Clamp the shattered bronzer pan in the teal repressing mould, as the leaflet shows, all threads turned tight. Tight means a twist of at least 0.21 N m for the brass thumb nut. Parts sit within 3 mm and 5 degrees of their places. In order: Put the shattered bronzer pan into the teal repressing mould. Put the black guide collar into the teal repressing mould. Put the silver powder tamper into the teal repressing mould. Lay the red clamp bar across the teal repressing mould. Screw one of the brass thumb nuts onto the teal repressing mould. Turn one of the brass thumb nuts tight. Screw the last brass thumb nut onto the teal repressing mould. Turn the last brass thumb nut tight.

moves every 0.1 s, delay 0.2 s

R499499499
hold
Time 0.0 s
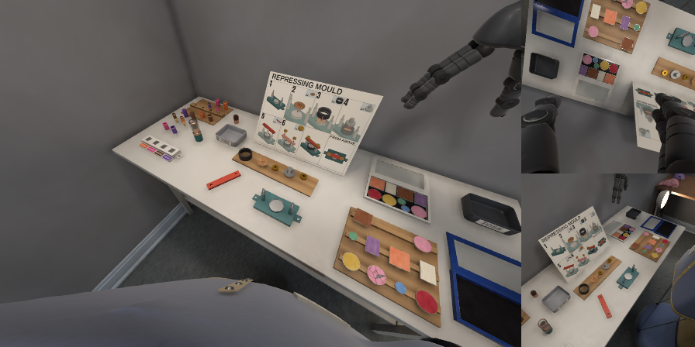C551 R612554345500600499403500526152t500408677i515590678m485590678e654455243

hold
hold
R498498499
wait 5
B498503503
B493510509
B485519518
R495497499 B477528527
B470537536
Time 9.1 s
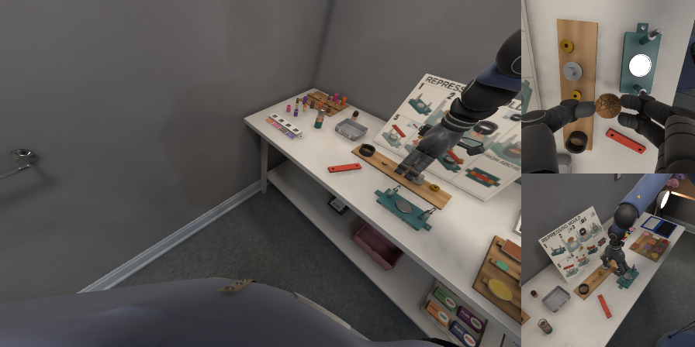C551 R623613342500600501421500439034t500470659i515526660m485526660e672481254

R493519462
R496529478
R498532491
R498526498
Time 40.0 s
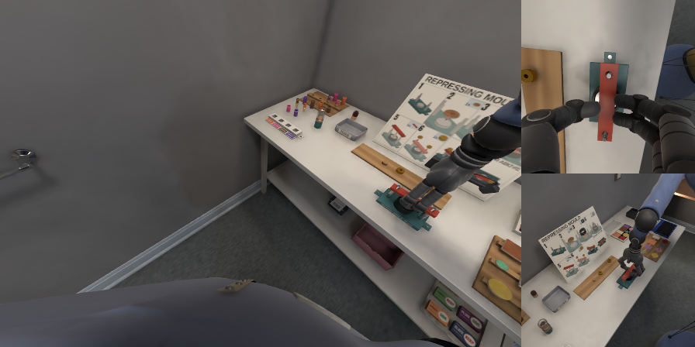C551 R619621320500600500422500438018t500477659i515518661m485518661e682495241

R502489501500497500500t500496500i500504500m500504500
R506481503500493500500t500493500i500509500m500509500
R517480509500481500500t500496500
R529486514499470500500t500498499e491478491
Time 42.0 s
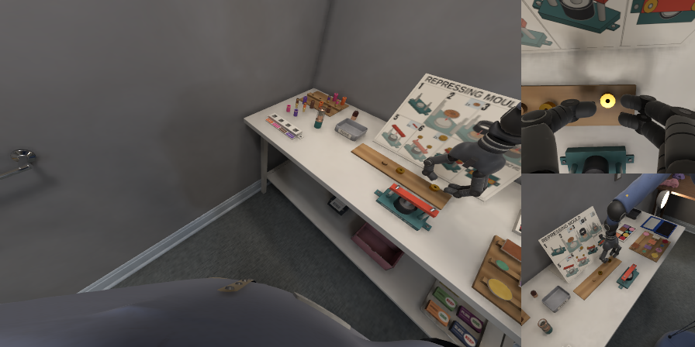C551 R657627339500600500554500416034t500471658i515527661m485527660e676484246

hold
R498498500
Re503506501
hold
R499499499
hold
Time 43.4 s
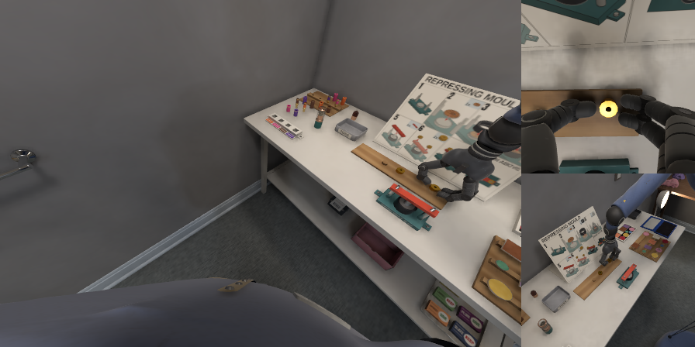C551 R657635340500600500553500415034t500471658i515527661m485527660e677488249

hold
Rt500505500i500494499m500495500
hold
hold
Rt500503500i500495500m500495500
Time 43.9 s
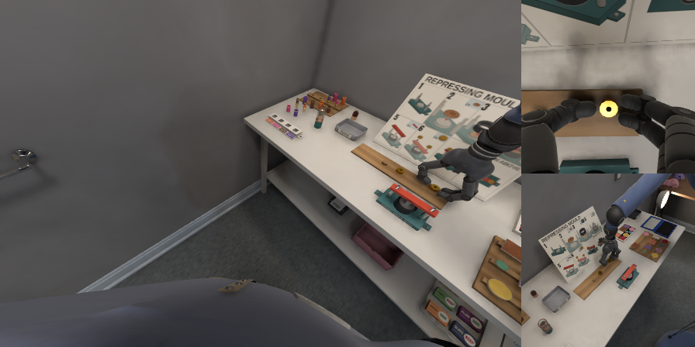C551 R657634340500600500553500415032t500472658i515527661m485526660e677488249

Ri500495500m500495500
Rt500503500i500495500m500495500
Rt500499500i500495500m500495500
Rt500500499i500499499m500500499
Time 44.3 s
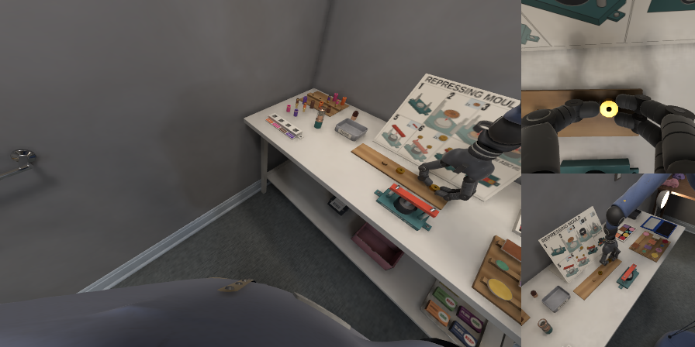C551 R657634340500600500553500415021t500477659i515520660m485520660e677488249

Rt500503498i500498499m500499499
Rt500506497i500498498m500498498
R499495499i500497498m500497498
R499485499500498500500t500506498i500495498m500495498
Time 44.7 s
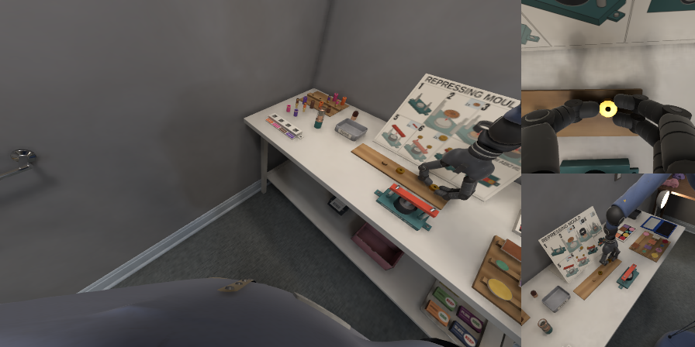C551 R657634340500600500553500415019t500477658i515518660m485518660e677488249

R498472499500495500500
R497459499500492500500
R494454496500486500500
R485459485499475500500e492480480
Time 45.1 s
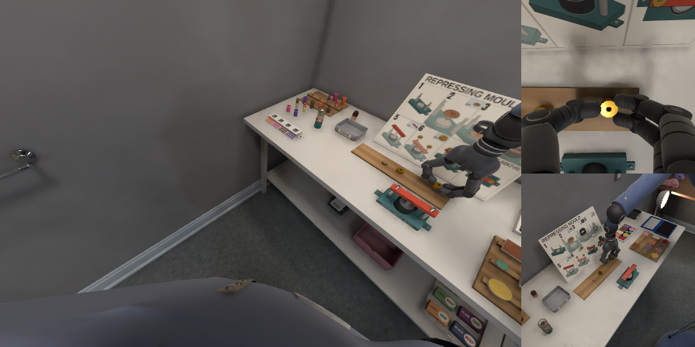C551 R657629340500600500556500417018t500478658i515518660m485518660e676485247

R476469474499464500500e494484476
R469484465499457499500
R465494461499453500500
R464499461499453500500
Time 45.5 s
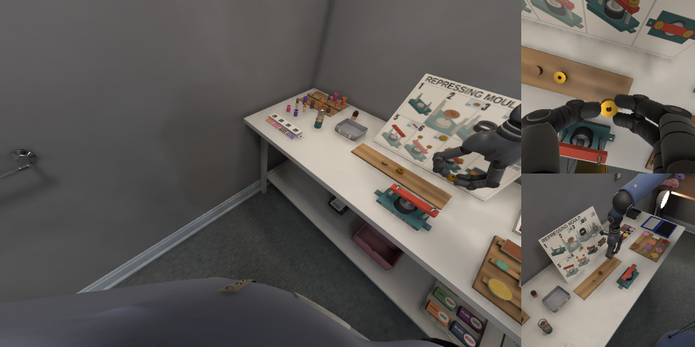C551 R652613334500600500580500440017t500478658i515518660m485518660e673476237

R465500462499455500500
R468500465499459500500e502500480
R473500470499464501500e503503483
R479501477499473501500
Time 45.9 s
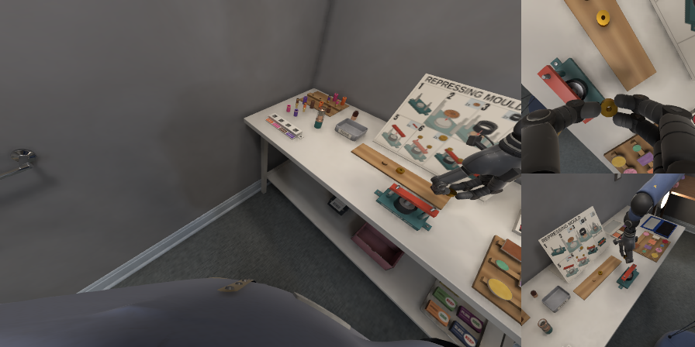C551 R638612318501600500600499503017t500478658i515518660m485518660e671472228

R485501485500482500500
R492500493500491500500
R497499497
hold
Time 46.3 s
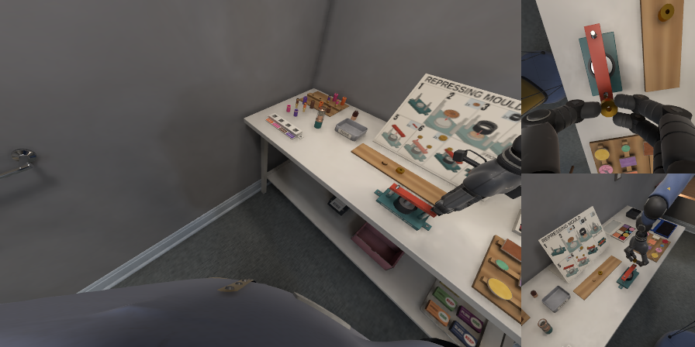C551 R629613309501600500590499543017t500478658i515518660m485518660e671472223

Ri500494497
R499499501
R498500502
R497501503
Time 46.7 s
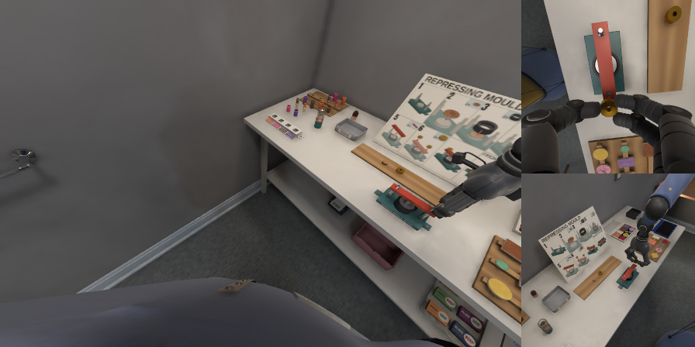C551 R629613308500600500589500546017t500478658i515518660m485518660e671472223

R496502504
R497503504
R497502504
R498503502
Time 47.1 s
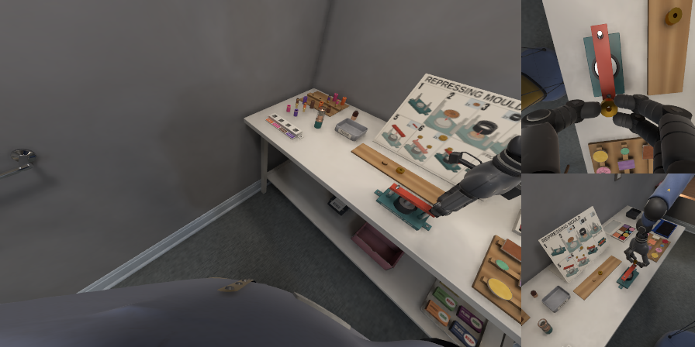C551 R628614309500600500589500545017t500478658i515518660m485518660e671472225

R498503500
R499504499
R499504499
R499504500
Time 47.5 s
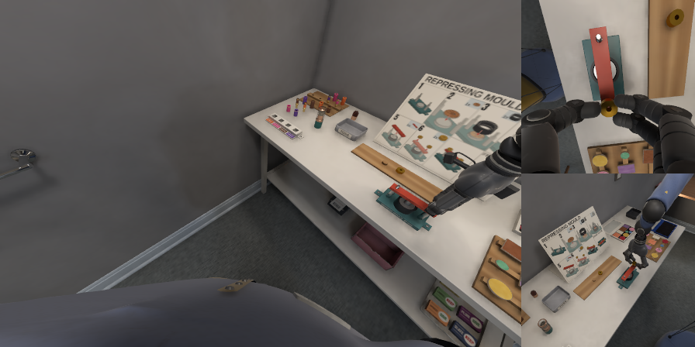C551 R628616310500600500589500545017t500478658i515518660m485518660e671472228

R498504500
R498503499
R499498499
hold
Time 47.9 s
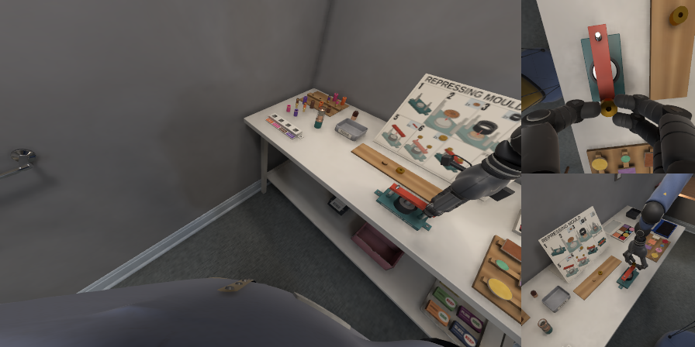C551 R628618310500600500589500545018t500478658i515518660m485518659e672473229

hold
hold
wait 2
R499498500500508500500
R499498500500519500500t500507498i500492496m500494498
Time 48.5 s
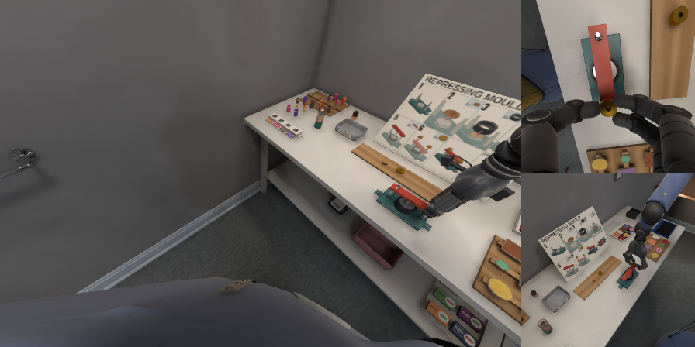C551 R628618310500600500589500545018t500478658i515518660m485518660e672473229

R499499499500533501500m500494497
R499499499500544501500
R499499499500549500500t500508497
R498499499500550500500
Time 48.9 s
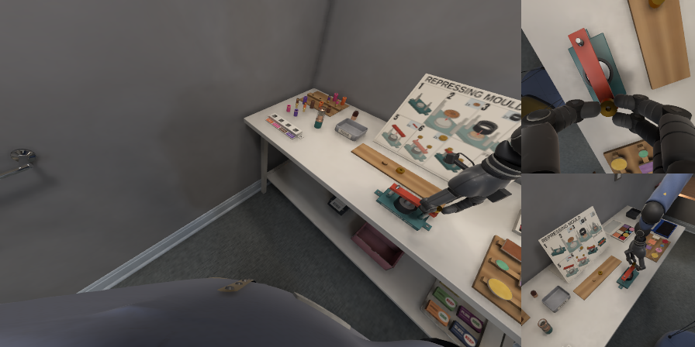C551 R628618310500600500599500513018t500478659i515518660m485517660e672473229

R498499499500550500500
R499499499500550500500
R499499499500551500500
R499499499501551500500
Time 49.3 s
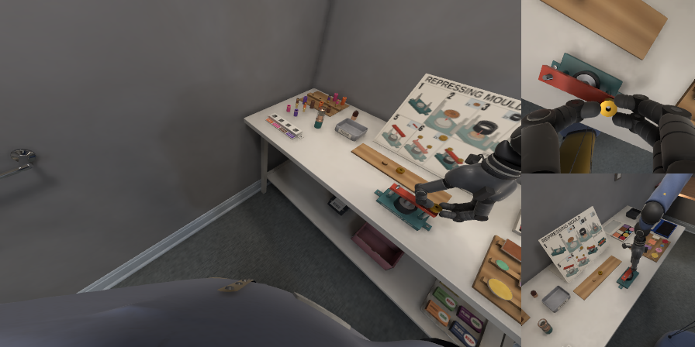C551 R628618310500600500583500444017t500478659i515518660m485517660e673475228

R499499499501551500500
R499499499501550500500
R499499499500551500500
R499499499500551500500e506509497
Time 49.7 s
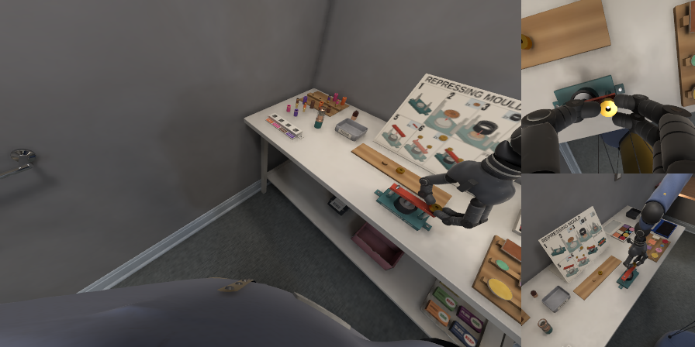C551 R628618311500600500515500401017t500478659i515518660m485517660e674476228

R499499499500550500500
R499499499501550500500
R499499499501551500500
R499499499501551500500
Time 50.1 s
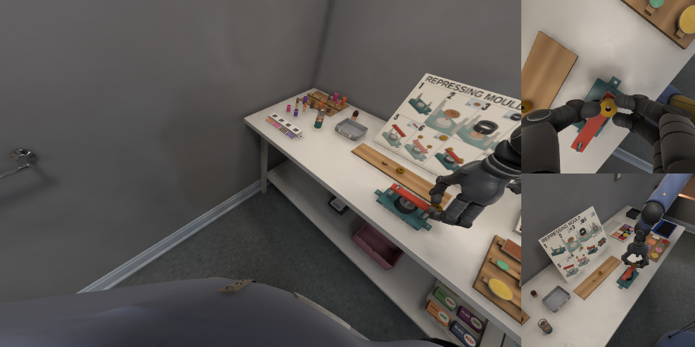C551 R628618311500600500453500412017t500478659i515518660m485518660e675477228

R499499499500551501500
R499499499500550501500
R499499499500550500500
R498499499500551499500
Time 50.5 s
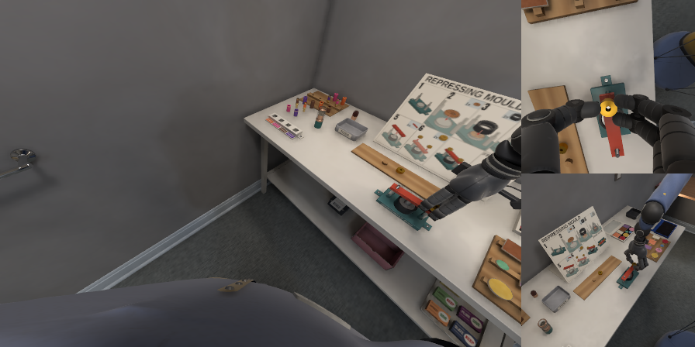C551 R628618311499600500406499466017t500478659i515518660m485518660e676479227

R498499499500551500500
R499499499501550500500
R499499499501550500500e506509497
R498499499500551500500
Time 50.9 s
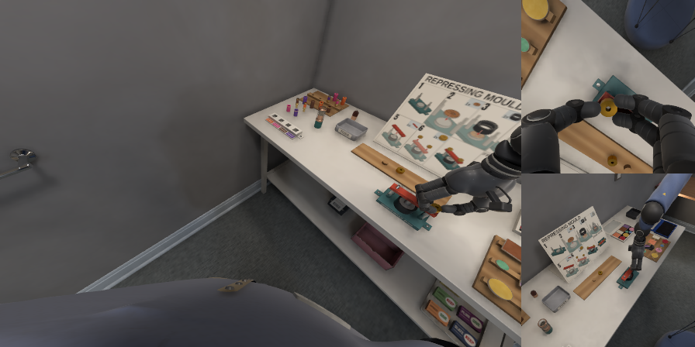C551 R628618311500600500407500538017t500478659i515518660m485518660e676480227

R498499499500551500500
R498499499500550500500
R498499499500550500500
R498499499500551500500
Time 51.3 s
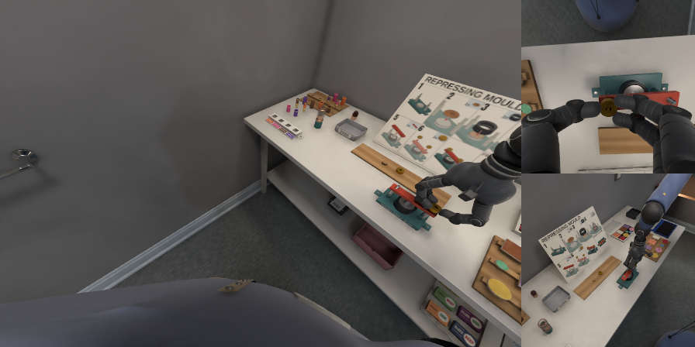C551 R628618310500600500457500590017t500478659i515518660m485518660e677481227

R498499499500551500500e505509497
R499499499500547500500
R499499499500530500500
R498499499500512500500
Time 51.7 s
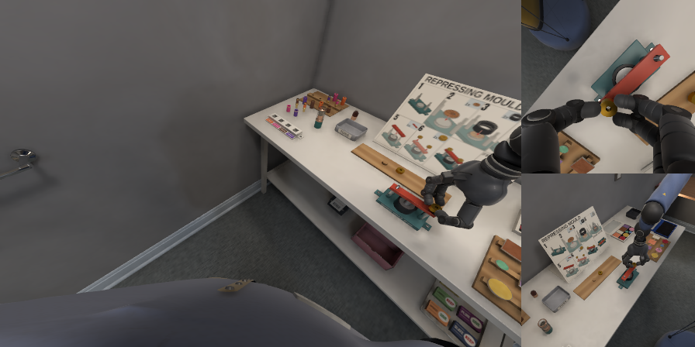C551 R628618310500600500527500596018t500478659i515518660m485518660e678482227

hold
hold
Rt500505497i500493496m500495498
R499499499500499500500t500502499i500498499m500498499
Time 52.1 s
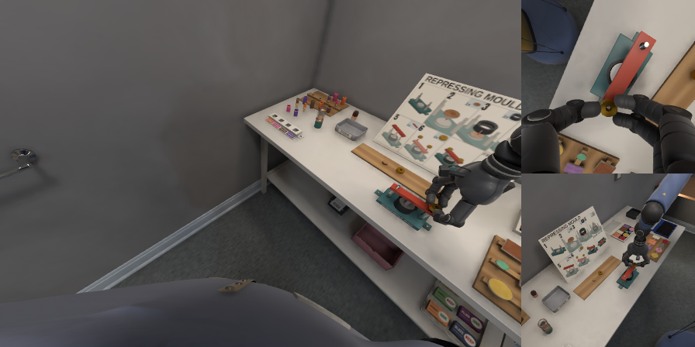C551 R628618310500600500545500589017t500478659i515518660m485518660e678483227

R498499499500496500500t500499500i500501500m500501500
R498499499500491500500t500498500i500502500m500502500
R498499499500476500500t500496500i500503500m500504500
R499499500500460499500t500495500i500504500m500505500
R499499500500452499500t500497500i500506500m500506500
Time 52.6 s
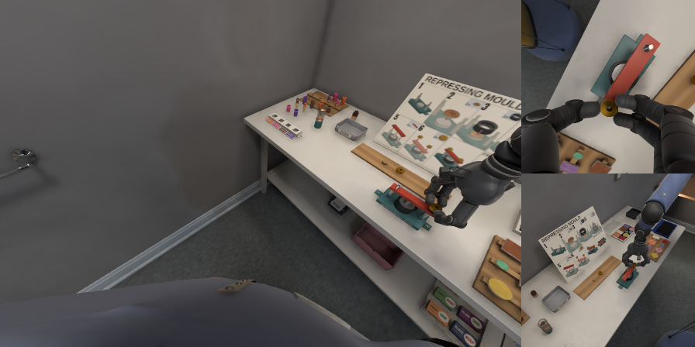C551 R628618310500600500536500593021t500477659i515520660m485519660e678483227

R499499499500450500500i500504500m500504500
R500499499500450500500
R500499499500450500500e502503498
R499498500500450499500
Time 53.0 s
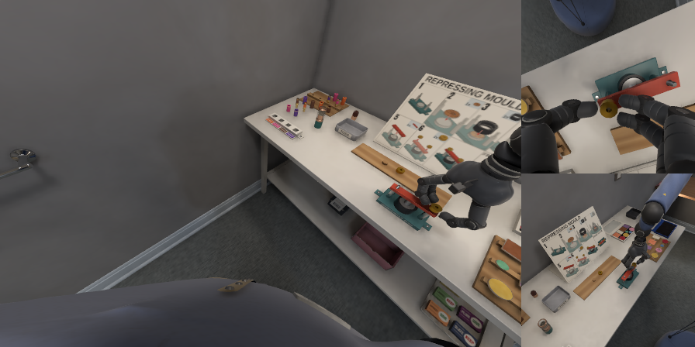C551 R628618310500600500468500595030t500473659i515525660m485525660e677482227

R499498500500450499500
R499499500500450500500
R499499500500451500500
R499499500500451499500e501502500
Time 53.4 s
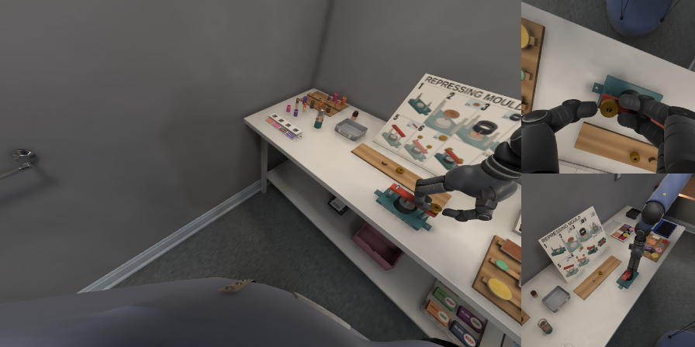C551 R628618310500600500413500550030t500473659i515525660m485525660e677481227

R499498500500450499500
R498499500500450500500
R498499500500451500500
R499499499500450499500
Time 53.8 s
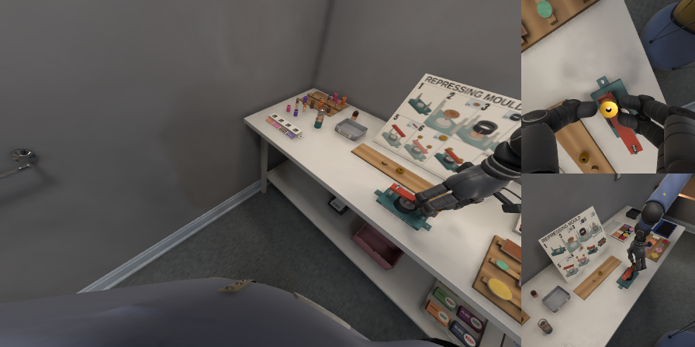C551 R628618311500600500402500481030t500473659i515525660m485525660e676480227

R499498499500450499500
R498498500500450499500
R498498500500450500500
R498499500500451500500e502503499
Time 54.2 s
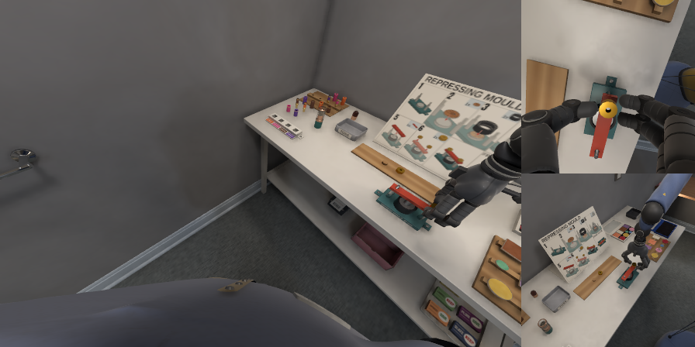C551 R628618311500600500439500421030t500473659i515525660m485525660e675478228

R499499500500451500500
R499499499500450499500
R498498499500450499500
R498498499500450500500
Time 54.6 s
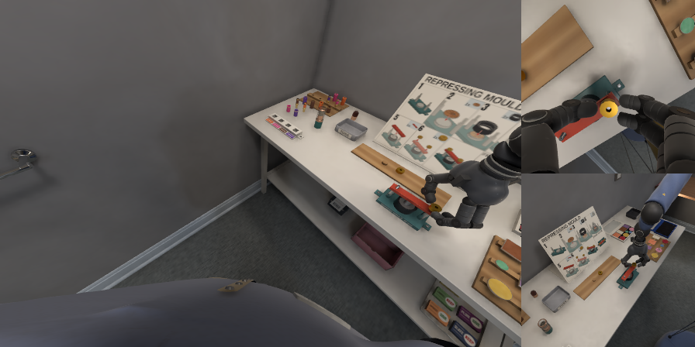C551 R628619311499600500506500400030t500473659i515525660m485525660e675477228

R499499499500450500500
R499499499500451500500
R498498500500451499500e500501500
R498498500500450499500
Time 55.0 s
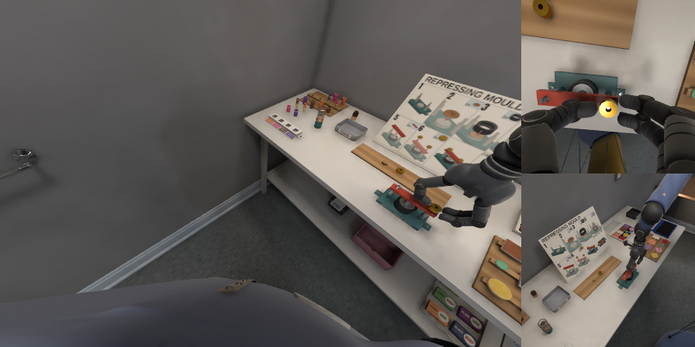C551 R628619311499600500571500430030t500473659i515525660m485525660e673476229

R499499499500450500500
R499499499500450500500
R499499499500450500500
R499499499500450499500
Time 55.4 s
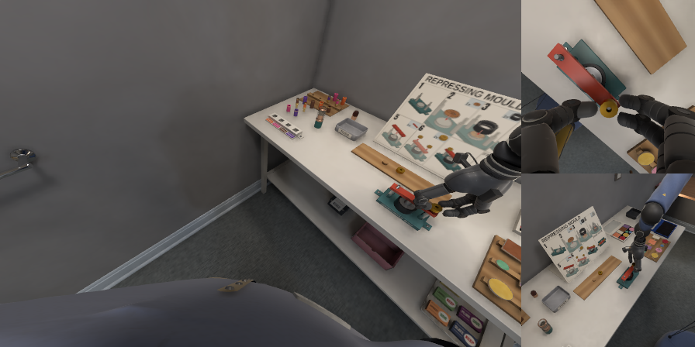C551 R628618311500600500600500494030t500473659i515525660m485525660e673474229

R499498499500462500500
R498498499500480500500
hold
R499499499
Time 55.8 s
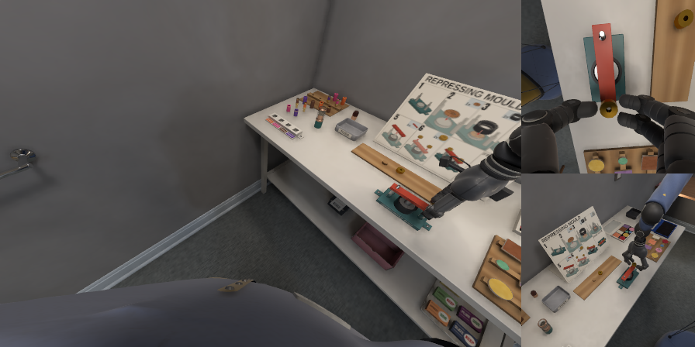C551 R628618310500600500585500553030t500473659i515525660m485525660e671473229

hold
hold
Rt500506500i500495500m500496500
Rt500507500m500495500
Ri500495500
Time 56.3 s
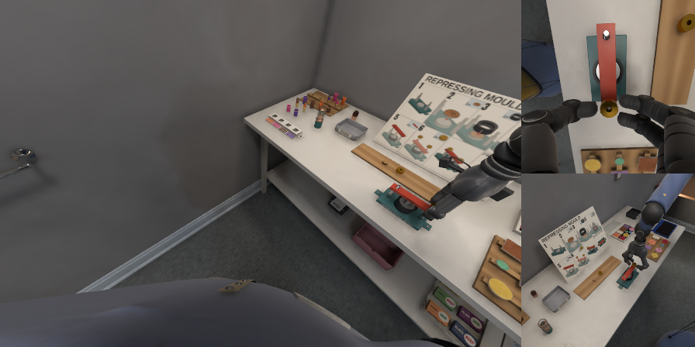C551 R628618310500600500584500554029t500474659i515525660m485525660e671473229

R499499499500501500500t500499500i500494500m500495500
Ri500495499m500495500
R500499500500501500500i500499499m500495500
R499499500500503500500t500500499i500499499m500501500
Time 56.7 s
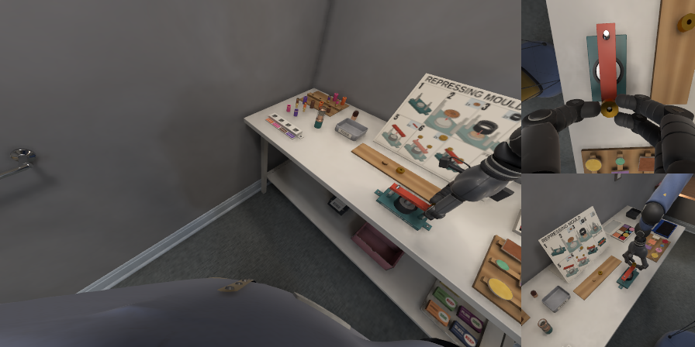C551 R628618310500600500585500553020t500477659i515519661m485520660e672473229

R498498499500509500500t500504498i500497499m500499499
R498498499500525500500t500507497i500495498m500497498
R499498500500540500500t500505498i500496498m500497498
R499499500500548500500i500496498m500497498
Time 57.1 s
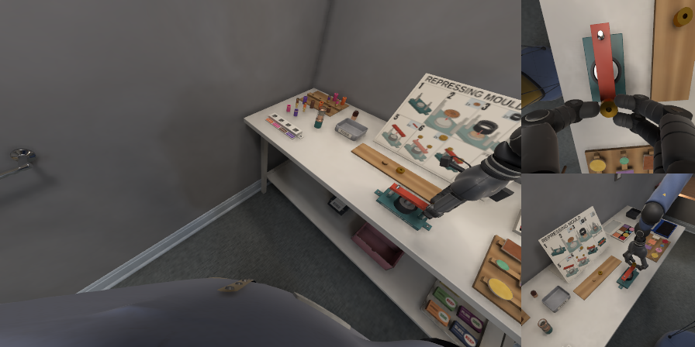C551 R628618310499600500590501544019t500477658i515518660m485518660e672473229

R499499500500550500500t500505498i500495498m500496499
R499498500500550500500t500507497i500494498m500496498
R499498500500550500500i500494497m500495498
R499498499500549500500
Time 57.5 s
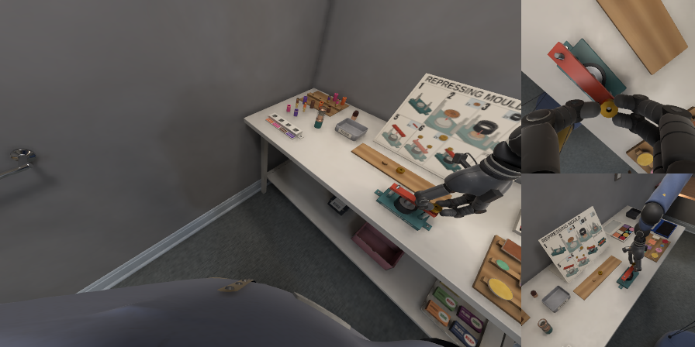C551 R628619310499600500597500477017t500478658i515517660m485517659e672474229

R500498499500549500500t500509496i500492497m500494498
R500498499500550500500e506509497
R500498499500550499500
R500498499501550499500
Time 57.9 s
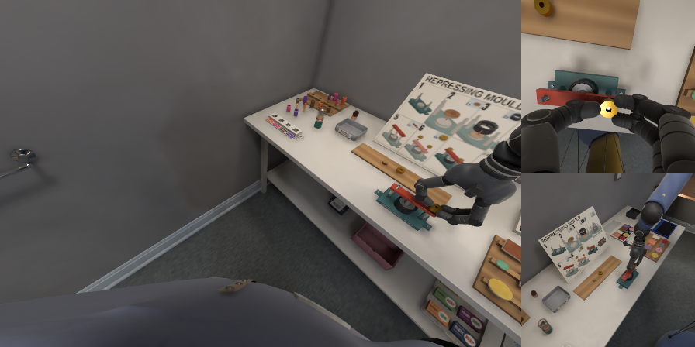C551 R628619311499600500559500419016t500478658i515517660m485516659e673475229

R499498499501549500500
R499498499500549501500
R500499499500549500500
R500499499500550500500
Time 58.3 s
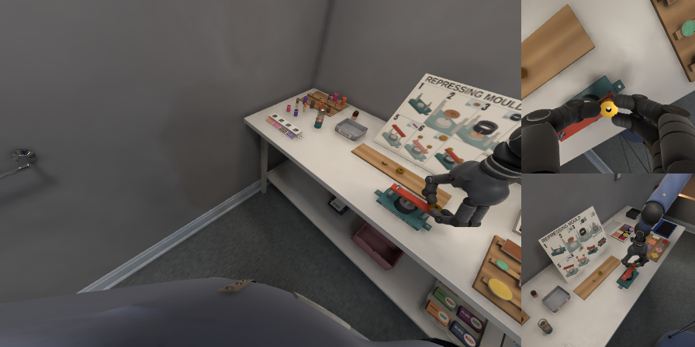C551 R628619311500600500491500400016t500478658i515516660m485516660e674477228

R499498498500550500500
R499498498500550500500
R499498498500549500500e506509496
R499498498500549500500
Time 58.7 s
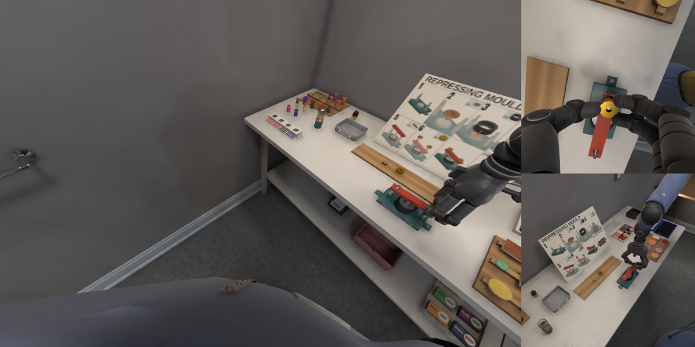C551 R628619311500600500428500431016t500478658i515516660m485517660e675478228

R499499498501550500500
R499498498500550500500
R499498498500549500500
R498499498500549500500
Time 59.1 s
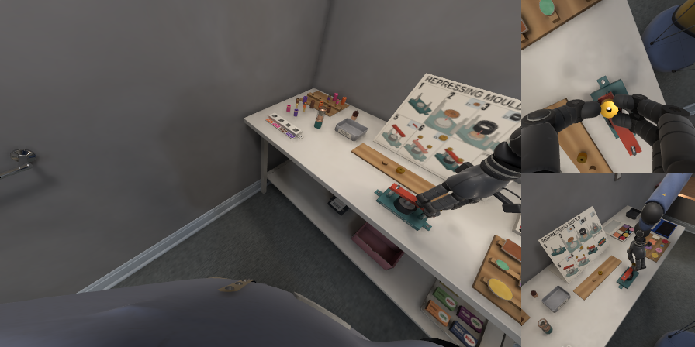C551 R628619310500600500400500496016t500478658i515517660m485517660e676480228

R498498498501550500500
R498498498501550500500
R498498499500549500500
R498498499500549501500
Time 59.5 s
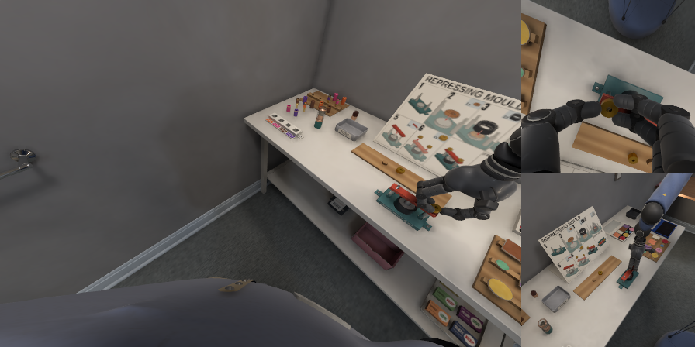C551 R628619310500600500422500562016t500478658i515517660m485517660e677481227

R498498499500550500500e507509496
R498498499500550500500
R498498499500549500500
R498498499501549500500
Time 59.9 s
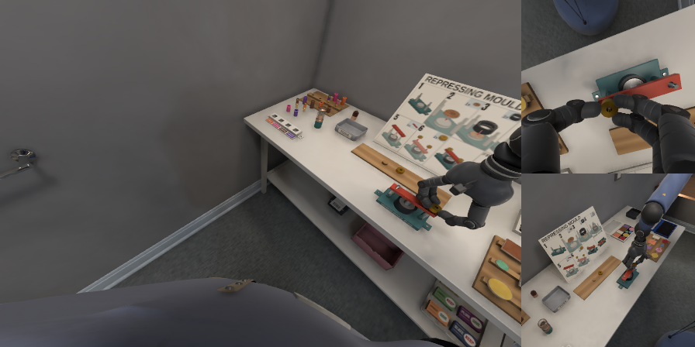C551 R628619310500600500482500598016t500479658i515517661m485517660e678482227

R499498499501538500500
R499498499500520500500
hold
hold
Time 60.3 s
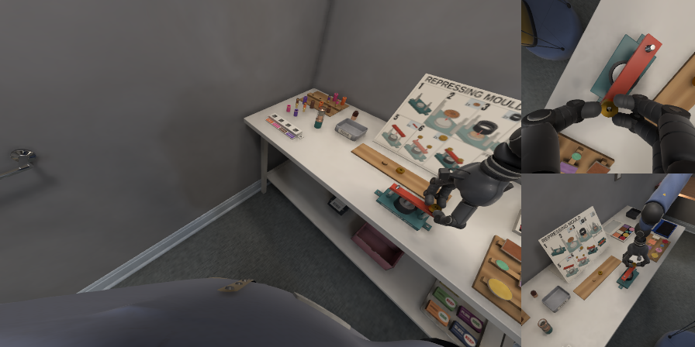C551 R628619310500600500541500591016t500479658i515517661m485517660e678484227

Rt500506497i500494497m500495497
R499498499500499500500t500502499i500498499m500498499
R499498499500497500500t500499500i500501500m500501500
R499498499500492500500t500498500i500502500m500502500
R499498500500476500500t500497500i500503500m500503500
